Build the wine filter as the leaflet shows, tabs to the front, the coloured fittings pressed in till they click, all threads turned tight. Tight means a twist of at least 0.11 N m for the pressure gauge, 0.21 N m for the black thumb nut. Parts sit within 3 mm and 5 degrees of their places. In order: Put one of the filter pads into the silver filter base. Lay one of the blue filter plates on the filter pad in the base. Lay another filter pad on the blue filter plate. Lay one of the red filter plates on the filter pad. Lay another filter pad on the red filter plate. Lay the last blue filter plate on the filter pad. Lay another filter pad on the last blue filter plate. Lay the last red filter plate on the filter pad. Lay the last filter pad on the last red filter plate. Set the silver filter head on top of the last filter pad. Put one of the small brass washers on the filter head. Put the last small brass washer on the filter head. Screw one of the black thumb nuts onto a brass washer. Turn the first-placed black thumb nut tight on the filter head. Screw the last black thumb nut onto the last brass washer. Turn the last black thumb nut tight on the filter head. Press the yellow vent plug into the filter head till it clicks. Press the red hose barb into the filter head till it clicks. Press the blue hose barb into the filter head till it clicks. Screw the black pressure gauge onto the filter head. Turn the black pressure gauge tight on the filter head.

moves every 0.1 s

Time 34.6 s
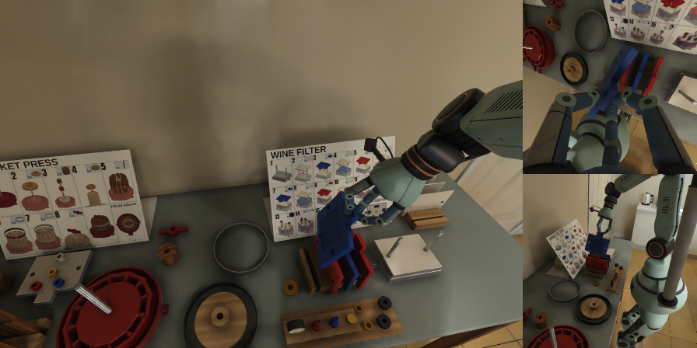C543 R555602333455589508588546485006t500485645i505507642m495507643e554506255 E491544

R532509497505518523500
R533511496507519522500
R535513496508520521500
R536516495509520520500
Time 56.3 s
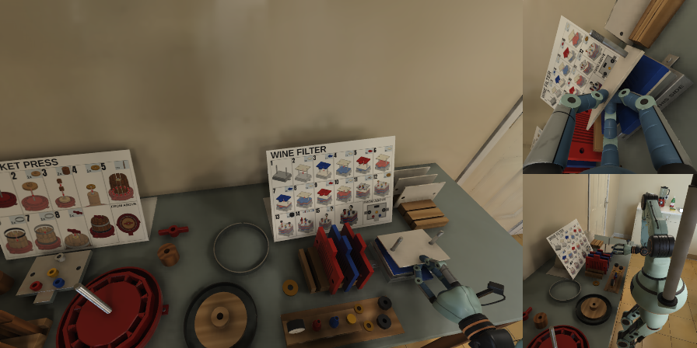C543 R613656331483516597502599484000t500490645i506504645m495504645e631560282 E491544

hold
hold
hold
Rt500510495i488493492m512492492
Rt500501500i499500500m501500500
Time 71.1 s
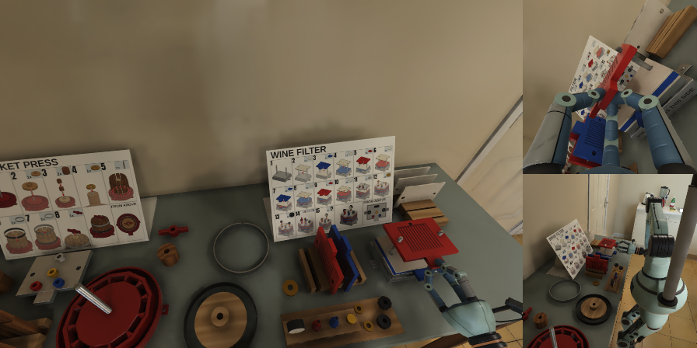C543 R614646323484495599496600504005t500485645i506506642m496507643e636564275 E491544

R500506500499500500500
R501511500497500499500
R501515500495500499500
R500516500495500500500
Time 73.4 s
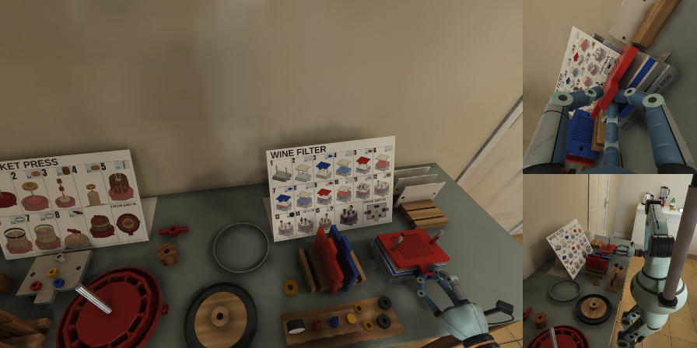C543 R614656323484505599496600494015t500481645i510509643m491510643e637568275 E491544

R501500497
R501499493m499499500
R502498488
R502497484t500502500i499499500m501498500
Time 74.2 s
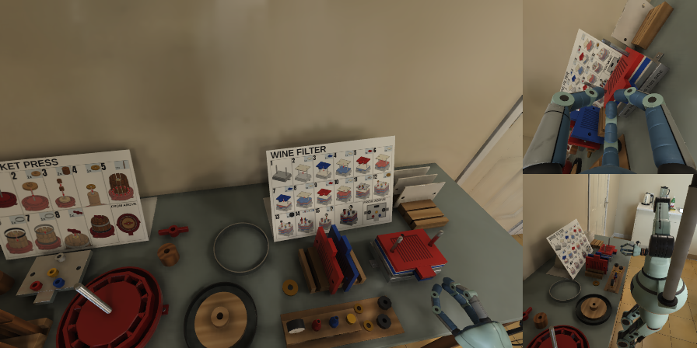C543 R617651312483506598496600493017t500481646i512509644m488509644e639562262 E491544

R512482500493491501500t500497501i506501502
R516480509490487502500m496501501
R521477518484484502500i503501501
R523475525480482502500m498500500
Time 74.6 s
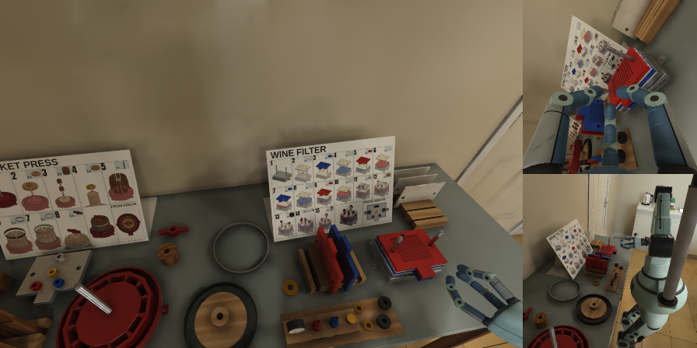C543 R624642317463524590497596473025t500479647i517510646m483511646e628545264 E491544

R523475532477482502500
R522477537475484501500
R518479540475487499500
R514481540477491497500
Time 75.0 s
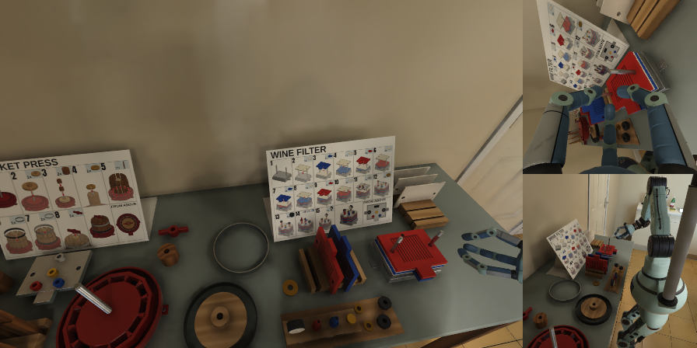C543 R632633333445552565507580441026t500479647i518510646m482510646e614534275 E491544

R510484533480494497500
R506488525485497497500
R504494515491499498500
R502498506496500499500
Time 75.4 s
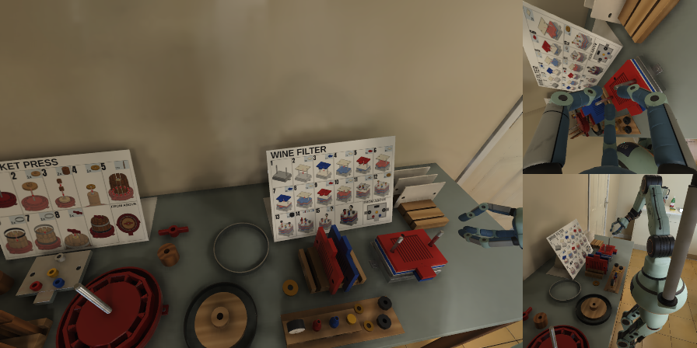C543 R635629342444566550513567427026t500479647i518510646m482510646e609532281 E491544

R501499502
R500499500500500500500
hold
hold
hold
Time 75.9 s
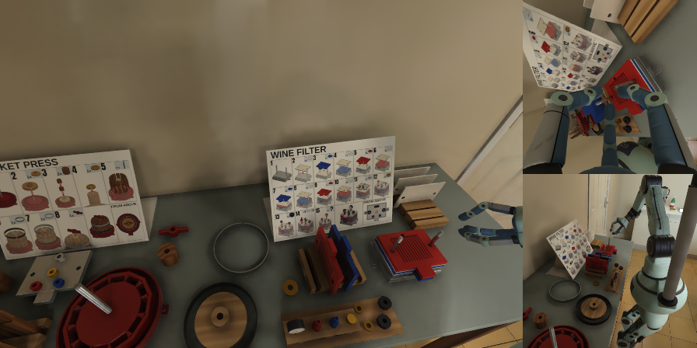C543 R635629342444566550513567427026t500479647i518510646m482510646e608532282 E491544

B500495500
B501487500
R502501501 B502479501
B503474501
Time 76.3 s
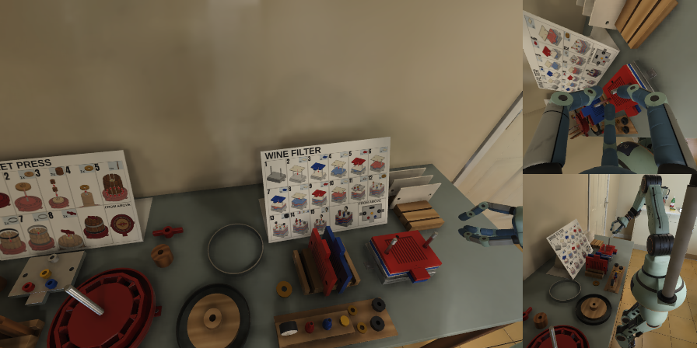C543 R635629342444566550513567427026t500479647i518510646m482510646e607532281 E491544

B503473501
B503476501
B502483501
B501493500
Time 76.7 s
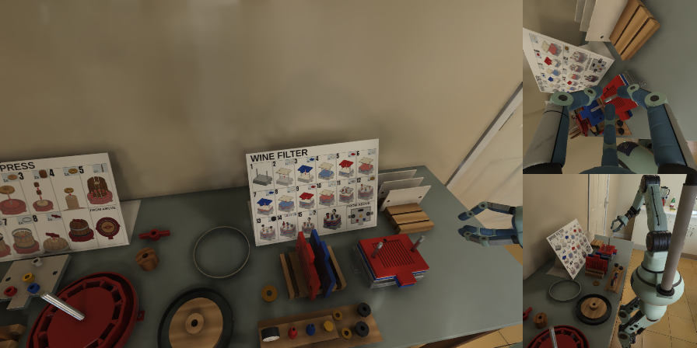C544 R635629342444566550513567427026t500479647i518510646m482510646e607533281 E491544

hold
hold
hold
hold
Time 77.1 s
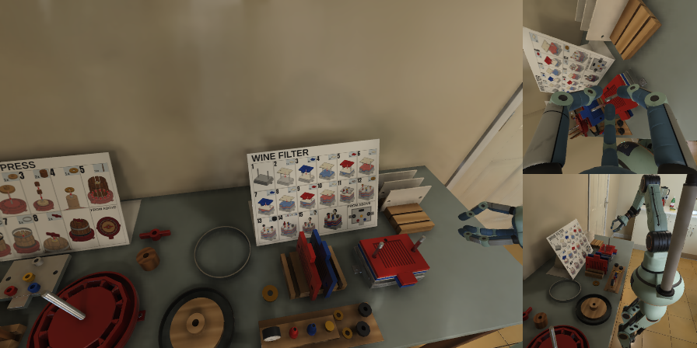C543 R635629342444566550513567427026t500479647i518510646m482510646e608532282 E491544

hold
hold
R499500505498500499500
R499500512495500497500
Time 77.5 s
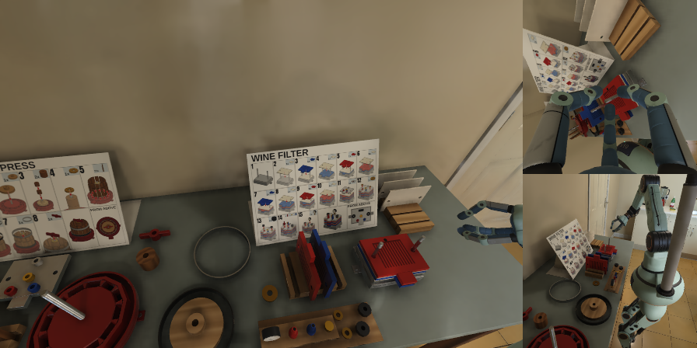C543 R635629344445568549514565425026t500479647i518510646m482510646e608532282 E491544

R498500523490501494500
R496501534486502491500
R494502546482503487500
R493503554479504484500
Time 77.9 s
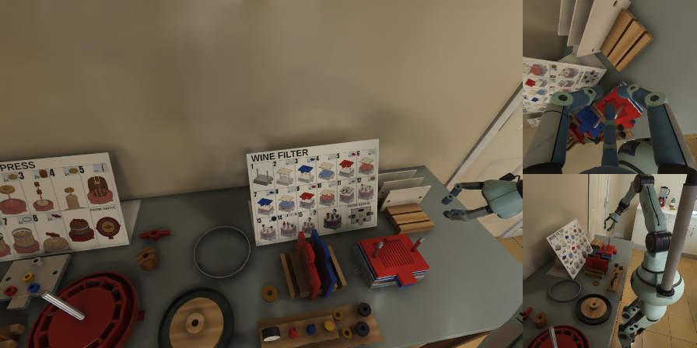C543 R633630360458585532520543412026t500479647i518510646m482510646e601533291 E491544

R492503558478505481500
R491503558479507480500
R490503553483507480500
R490503545487506481500
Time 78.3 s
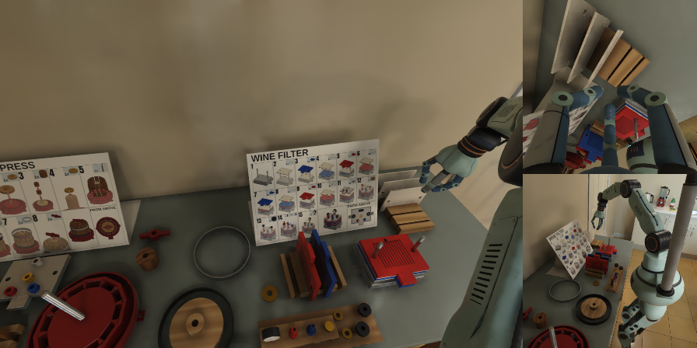C543 R630631383486599508519510402026t500479647i518510646m482510646e593542307 E491544

R492502533491505485500
R495502522494504490500
R498501511497502494500
R499501504
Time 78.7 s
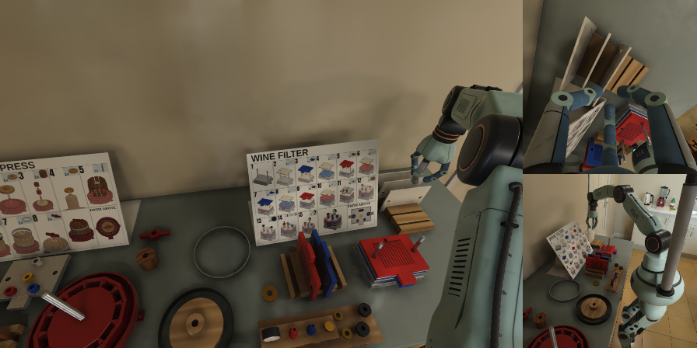C543 R628632391500600500515500401026t500479647i518510646m482510646e588550316 E491544

hold
hold
hold
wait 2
R500504500
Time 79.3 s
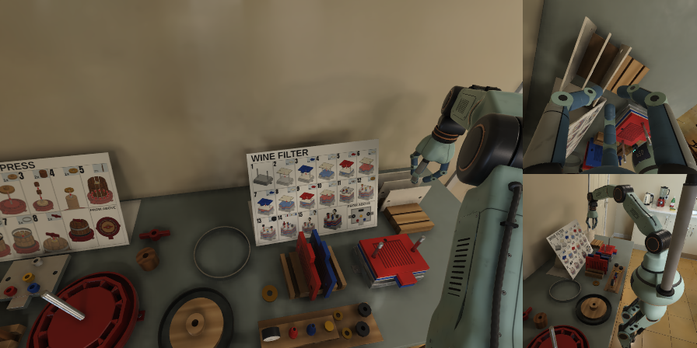C543 R628632391500600500515500401026t500479647i518510646m482510646e588550316 E491544

R500509500
R500515500
R500519500
R500518500
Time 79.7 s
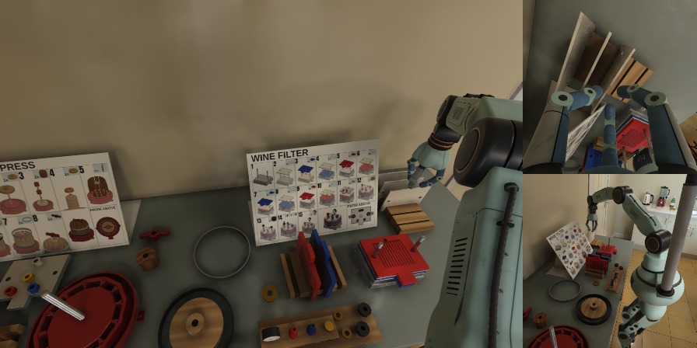C543 R628639391500600500515500401026t500479647i518510646m482510646e589552317 E491544

R500515500
R500514500
R500514500
R500512500
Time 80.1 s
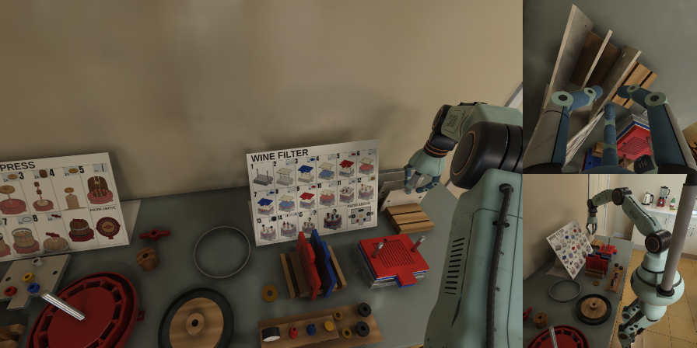C543 R628645391500600500515500401026t500479647i518510646m482510646e589554318 E491544

R500509500
R500505500
hold
hold
R500500500t500505500i496498500m504498500
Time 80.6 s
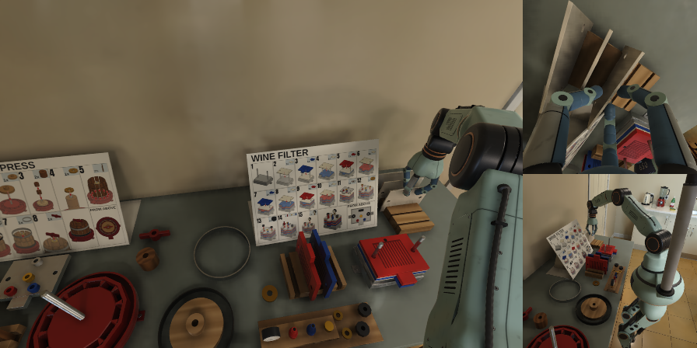C543 R628647391500600500515500401026t500479647i518510647m482510646e589555319 E491544

hold
Rt500505500i496497500
Rt500505500i496497500m504498500
Rt500505500i496497500m504498500
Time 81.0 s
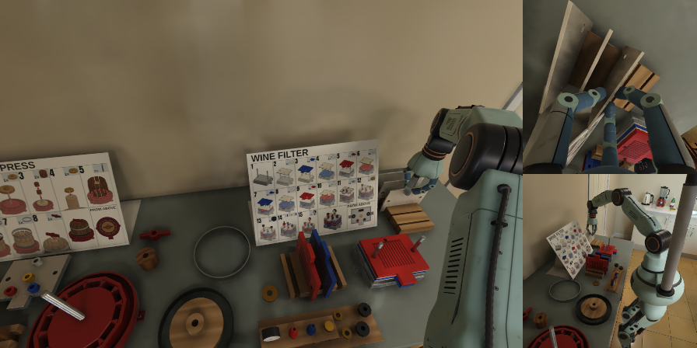C543 R628647391500600500515500401014t500486647i513507647m487508646e589555319 E491544

Rt500505500i495498500m504498500
Rt500505500i495498500m504498500
Rt500501500i499500500m504497500
Rm504497500
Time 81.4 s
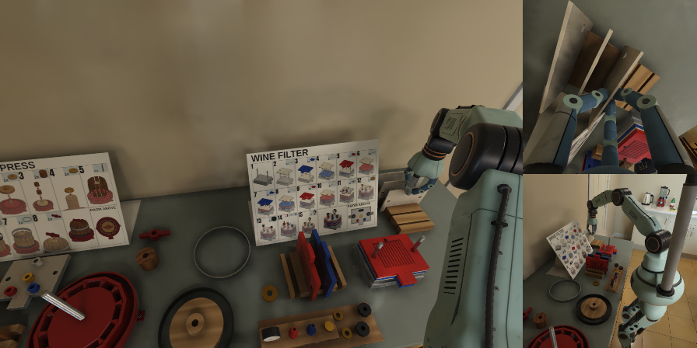C543 R628647391500600500515500401007t500489647i510507647m490506647e589555319 E491544

Rt500499499m505496499
Rm505496499
Rt500506498i495496497m505496497
Rt500515493i485491490m513492490
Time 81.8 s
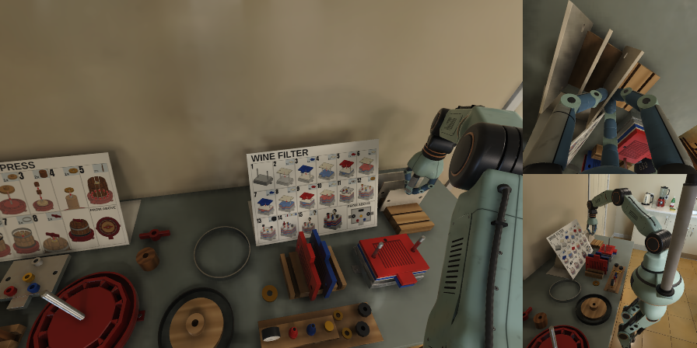C543 R628647391500600500515500401004t500488647i508505646m494505647e589555319 E491544

Rt500521488i477486483m521487482
Rt500522486i477486482m523485480
Rt500521487i479486483m522484481
Ri480486484
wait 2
R500497500
R500493500
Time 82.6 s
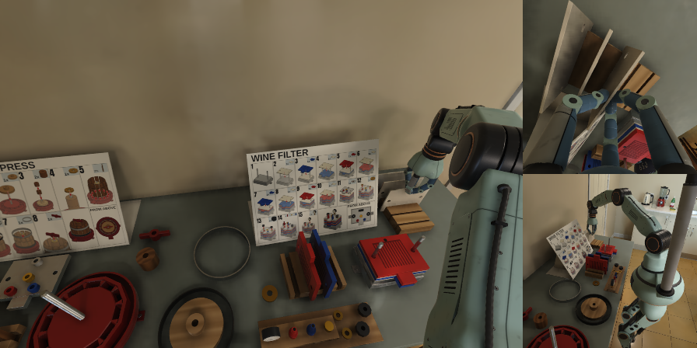C543 R628647391500600500515500401000t500491646i506505645m495505645e589554319 E491544

R500488500
R500483500
R500477500i480485484m521483482
R500472499
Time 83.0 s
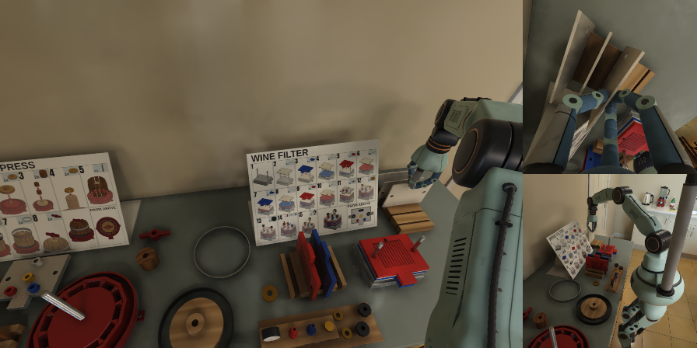C543 R628640391500600500515500401000t500491646i506505644m495505645e589552317 E491544

R500465500
R500459500
R500458500
R500460500
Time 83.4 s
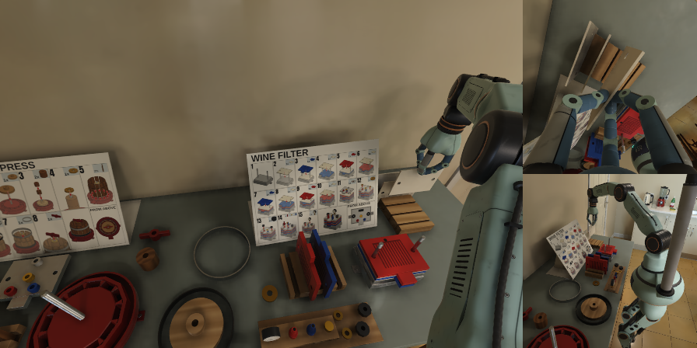C543 R628623391500600500515500401000t500490646i506505645m495504645e588547315 E491544

R501471498501500501500
R501483496504499501500
R501492493508497502500
R501499490511495503500i481484484m520482482
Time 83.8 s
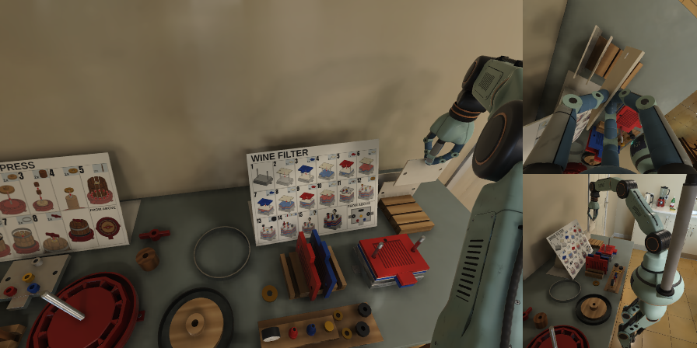C543 R628614390498600507518507402000t500490646i506505645m495504645e587541310 E491544

R500503485515494504500
R499504481520493505500
R498505478522494506500
R498507478523495507500
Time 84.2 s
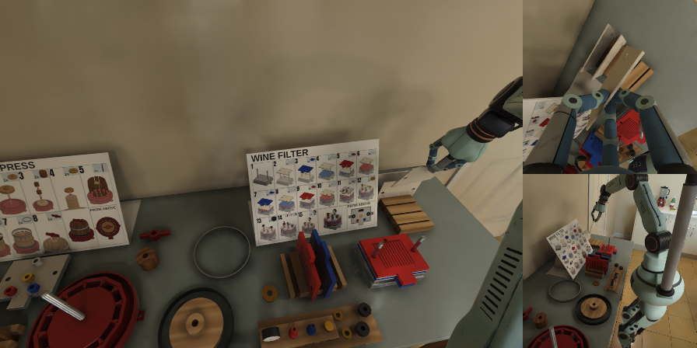C543 R628615383490594533525535410000t500490646i506504644m495504645e585528296 E491544

R497509480522496507500
R497510482519497506500
R496509486515498505500
R496507490512499504500i482484485
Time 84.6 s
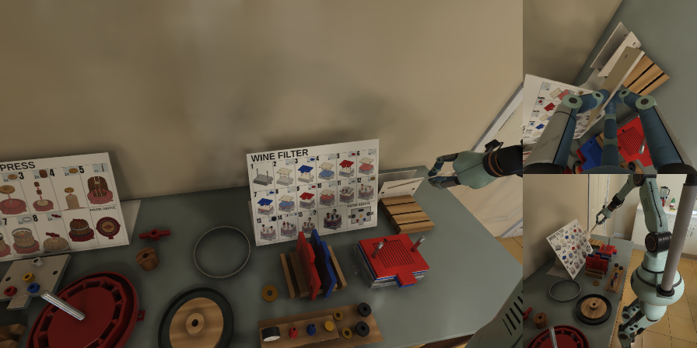C543 R626619376480580557524561424000t500490646i506504644m495504645e586523288 E491544

R498504494509500502500
R499502497505500501500
R499501499502500501500
hold
